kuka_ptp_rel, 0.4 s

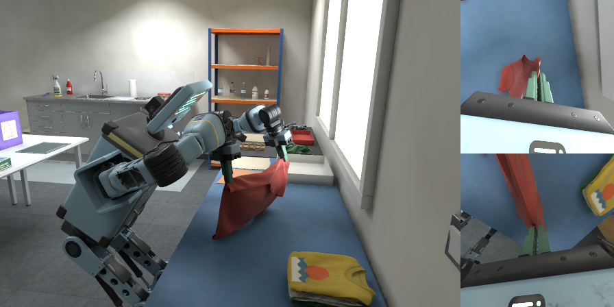R joints 149 35 -84 109 105 -105 17, 468 -155 251, 18 -10 -98, 82 -53 21, 4. L joints 136 21 -76 71 76 -105 -74, 653 158 248, 33 13 -94, 83 -52 22, 4. Torso joints 315. Base. Camera 662 -1271 662, -16 95 -27, 99 17 2

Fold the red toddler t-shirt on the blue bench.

R: PTP_REL {A1 0.87, A2 -1.60, A3 0.54, A4 -9.29, A5 -5.48, A6 -1.05, A7 -18.03}
R: GRIP(6.0)
L: PTP_REL {A1 4.17, A2 1.28, A3 -1.76, A4 -0.52, A5 2.17, A6 0.00, A7 8.56}
L: GRIP(0.0)
